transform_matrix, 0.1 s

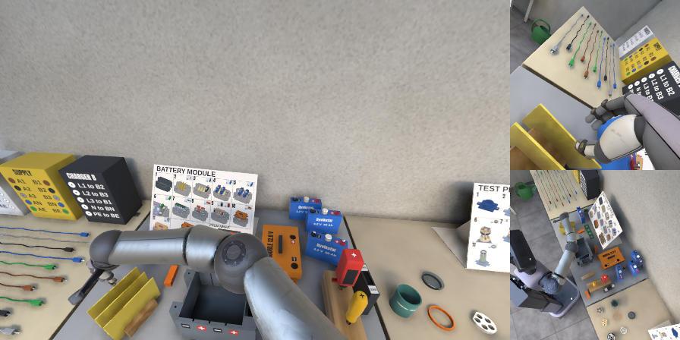R 548 255 134, -1 1 -100, 71 70 0, 24, tips 13 21 104, 20 58 105, 5 58 105, -8 34 55. Base. Head -18 32. Camera 137 -27 670, 81 -26 -53, -30 -95 0
matrix: -0.699 0.715 -0.007 0.548 0.715 0.699 0.007 0.255 0.009 0.000 -1.000 0.134; gripper: 0.024; thumb: 0.013 0.021 0.104; index: 0.020 0.058 0.105; middle: 0.005 0.058 0.105; ring: -0.008 0.034 0.055
base: 0.000 0.000 0.000
head: -0.310 0.554

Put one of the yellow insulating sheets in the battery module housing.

matrix: -0.699 0.715 -0.004 0.548 0.715 0.699 0.008 0.255 0.008 0.002 -1.000 0.127; gripper: 0.016; thumb: 0.013 0.030 0.102; index: 0.019 0.053 0.104; middle: 0.005 0.054 0.103; ring: -0.008 0.034 0.054
